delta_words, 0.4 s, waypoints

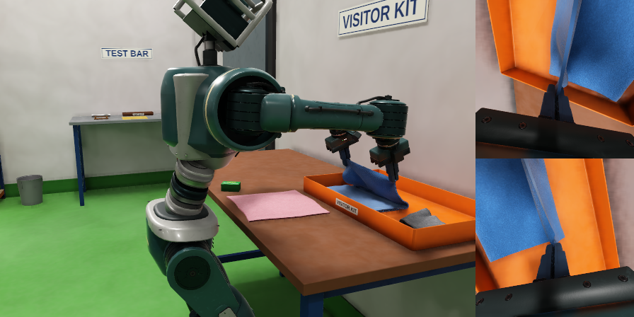R 493 315 1227, 30 91 28, 90 -36 24, 2. L 411 318 1478, 30 92 26, -90 36 -22, 3. Base. Camera 434, 0 20 98, 100 1 0

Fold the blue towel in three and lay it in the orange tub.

R left 68 down 49 near 25 tipnear 4 ccw 2 tipleft 11 close 2 L left 69 down 50 near 22 tipnear 4 ccw 2 tipleft 11 close 3 B500500500
